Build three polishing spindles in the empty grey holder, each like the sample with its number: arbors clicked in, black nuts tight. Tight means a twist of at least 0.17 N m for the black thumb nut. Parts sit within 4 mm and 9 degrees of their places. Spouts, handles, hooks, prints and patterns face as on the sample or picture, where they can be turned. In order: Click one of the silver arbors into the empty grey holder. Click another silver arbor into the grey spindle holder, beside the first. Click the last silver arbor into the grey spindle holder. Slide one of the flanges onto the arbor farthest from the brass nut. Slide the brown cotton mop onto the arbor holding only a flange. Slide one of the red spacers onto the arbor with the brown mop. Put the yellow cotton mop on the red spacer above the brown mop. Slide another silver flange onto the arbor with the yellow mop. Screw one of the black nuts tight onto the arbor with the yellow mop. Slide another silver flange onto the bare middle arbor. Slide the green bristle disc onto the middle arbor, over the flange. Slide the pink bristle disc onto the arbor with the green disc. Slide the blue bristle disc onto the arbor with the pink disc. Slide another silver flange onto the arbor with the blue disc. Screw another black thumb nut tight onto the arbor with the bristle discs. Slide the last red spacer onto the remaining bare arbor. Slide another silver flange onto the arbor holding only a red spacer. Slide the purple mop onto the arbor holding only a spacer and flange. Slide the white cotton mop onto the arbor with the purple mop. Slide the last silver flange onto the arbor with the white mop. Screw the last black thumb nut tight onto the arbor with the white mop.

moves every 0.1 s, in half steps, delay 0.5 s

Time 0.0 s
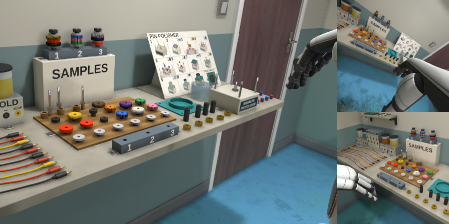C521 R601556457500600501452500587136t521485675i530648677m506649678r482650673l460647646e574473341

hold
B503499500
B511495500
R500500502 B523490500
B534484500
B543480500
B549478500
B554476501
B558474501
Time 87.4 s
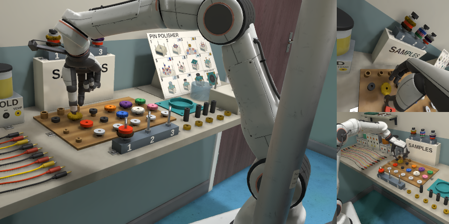C521 R433601513501600499490501600050t521531677i534602678m509602678r486557594l470555584e530516433

hold
R502496500
R502494498
hold
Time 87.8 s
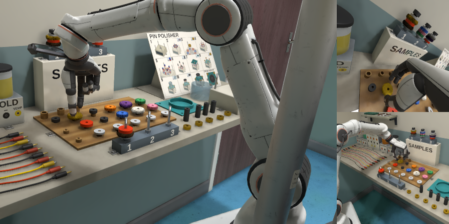C521 R432602513500600500490500600050t521531677i534602678m509602678r486557594l470555584e530516433

hold
hold
R504506500
R504514500
R504522500
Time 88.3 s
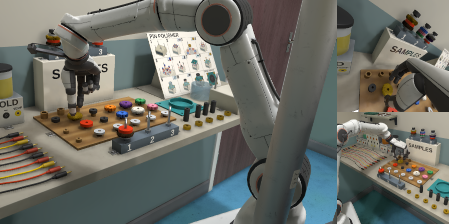C521 R432602513500600500490500600050t521531677i534602678m509602678r486557594l470555584e530516433

R504526500
R504526498
R502516498
R502506498
hold
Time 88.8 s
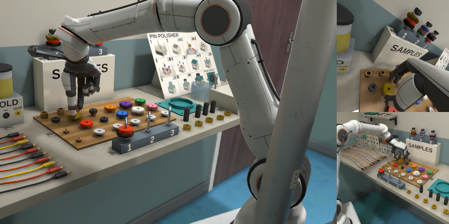C521 R433605513500600500490500600050t521531677i534602678m509602678r486557594l470555584e530516433

hold
Rt500504500i499496500m500497500
Rt500506500i499494500m500495500
Ri500494500m500495500
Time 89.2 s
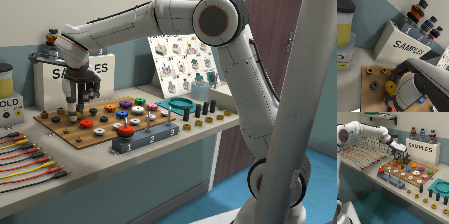C521 R433609513500600500490500600050t521531677i534602678m509602678r486557594l470555584e529517434

Rt500505500i500494500m500495500
Rt500503499i500498499m500499499
Rt501509498i499496499m500497499r500500498l500501498
Rt501515496i499494498m499495498r500500496l501500496
Rt501516496i499492498m499494498r500500496l501501496
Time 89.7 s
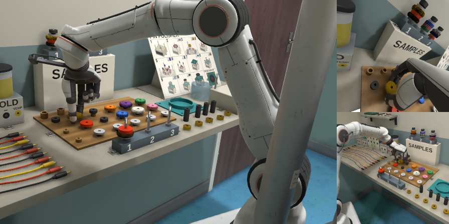C521 R433609513500600500490500600042t521535677i534598679m509599678r486557594l470555584e529517434

Ri499491498m500493498r500500496l501501496
R504486500r500500496l501501496
R506472499m500493498r500501496
R517452485r500501496l500501497
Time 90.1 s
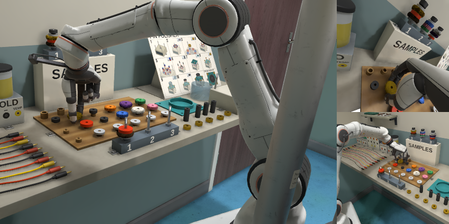C521 R433609513500600500490500600040t522536677i534597678m509598678r486557591l470556582e529517434

R535442471r499501496l500500497
R558446455r499501496l500501497
R573464442
R580470433r500501497l500501498
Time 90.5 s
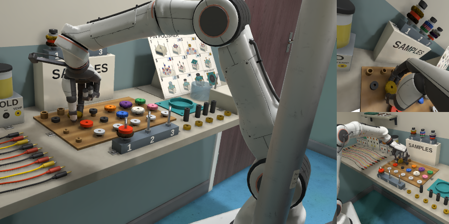C521 R433606513500600500490500600039t521537676i534597678m509598678r486558586l471557577e530516433

R580472435
R580472437t502515497r500502498l500501499
R580472435
R580470435
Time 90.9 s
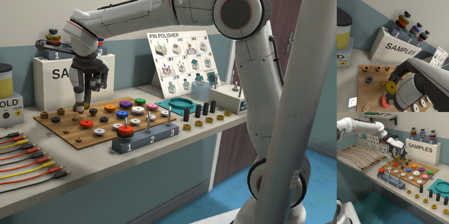C521 R444596504500600501490499600039t521537676i534596678m509598678r486559582l470558574e543509426

R580472437
R575474440
R567480446
R543496464
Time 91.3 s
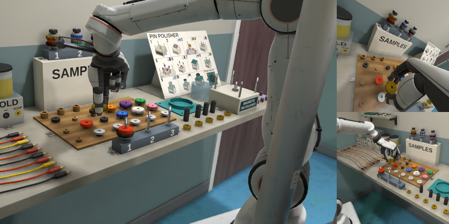C521 R461590489499600501490499600039t521537676i534596678m509597678r486560580l469559572e562505415

R519512486
R504514498
hold
hold
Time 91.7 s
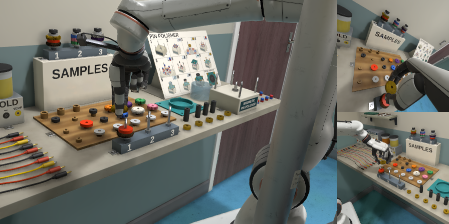C521 R476585476499600501490499600039t521537676i534596678m509597678r486560579l469559572e581505408

hold
hold
hold
R502500500
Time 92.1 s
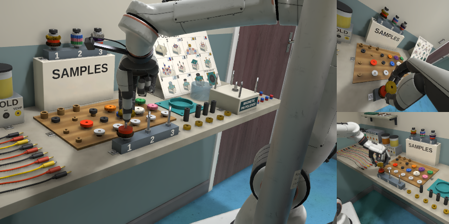C521 R479587474500600500490500600039t521537676i534596678m509597678r486560579l469559572e583505408

hold
R500500500
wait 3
R502502500t503520495i498488497m500491497r499501500
R504506500t503522495m500490497
R504508500i498487497
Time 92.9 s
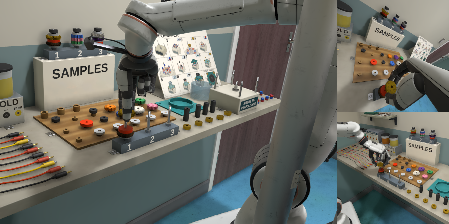C521 R478587474500600500490500600039t521537676i534596678m509597678r486560579l469559572e583505408

R502506500
R500506500
R502506500
R502506500
R502508502
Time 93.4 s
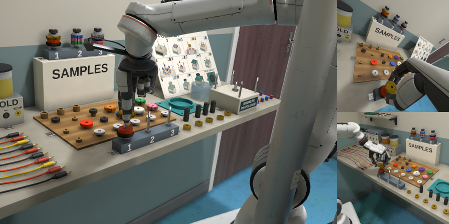C521 R479588474500600500490500600039t522537676i534596678m509597677r485561580l469559572e583505408

R502510502
R502510500
R502510498
R502510500
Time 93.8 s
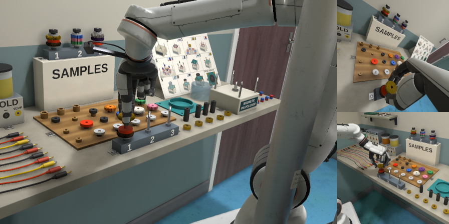C521 R479590474500600500490500600039t522537677i534596678m509597677r485561580l469559572e582505408

R502510500
R502510500
R502498500
hold
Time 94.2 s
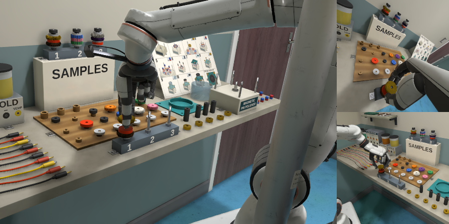C521 R479592474500600500490500600039t522537677i534596678m509597677r485561580l469559572e582505408

hold
hold
hold
hold
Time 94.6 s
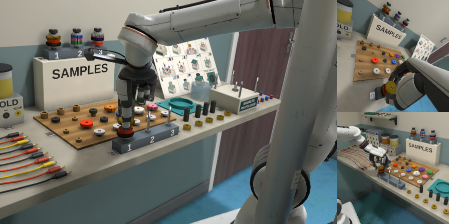C521 R479594474500600500490500600039t522537677i534596678m509597677r485561580l469559572e582505408

hold
R500500500
R500504502
R500506502
R502508500
R502510500
R502510500
R502510500
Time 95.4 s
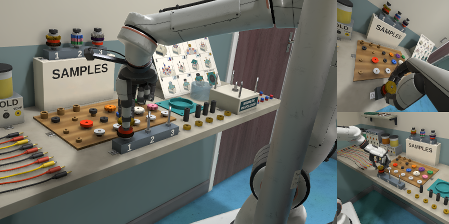C521 R478593474500600500490500600039t522537677i534596678m509597677r485561580l469559572e581505408

R502508500
hold
R502500500
hold
